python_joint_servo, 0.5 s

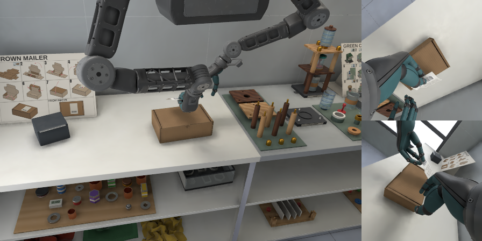R joints 7 61 -75 125 38 -32 -23, 151 -111 149, -4 1 -100, 7 100 1, 41, tips 15 19 124, 21 74 125, 4 75 125, -12 75 122. L joints -20 30 -84 115 -51 -81 -93, 97 40 173, 94 -7 -34, 34 -3 94, 0, tips 15 -40 124, 21 -50 125, 4 -52 125, -12 -47 122. Torso joints 611. Base. Camera -872 456 762, 77 -33 -55, -37 -93 5
right.servo_j([0.117, 1.063, -1.313, 2.189, 0.669, -0.565, -0.397])
right.gripper.move(0.041)
right.move_thumb(0.015, 0.019, 0.124)
right.move_index(0.021, 0.074, 0.125)
right.move_middle(0.004, 0.075, 0.125)
right.move_ring(-0.012, 0.075, 0.122)
left.servo_j([-0.357, 0.516, -1.473, 2.005, -0.888, -1.416, -1.627])
left.gripper.move(0.000)
left.move_thumb(0.015, -0.040, 0.124)
left.move_index(0.021, -0.050, 0.125)
left.move_middle(0.004, -0.052, 0.125)
left.move_ring(-0.012, -0.047, 0.122)
torso.move(0.611)
base.move(0.000, 0.000, 0.000)

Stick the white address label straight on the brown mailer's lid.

right.servo_j([0.117, 1.064, -1.313, 2.189, 0.670, -0.564, -0.398])
right.move_index(0.021, 0.075, 0.125)
left.servo_j([-0.347, 0.397, -1.461, 1.934, -0.846, -1.435, -1.677])
left.move_thumb(0.016, -0.053, 0.119)
left.move_index(0.020, -0.040, 0.122)
left.move_middle(0.004, -0.048, 0.124)
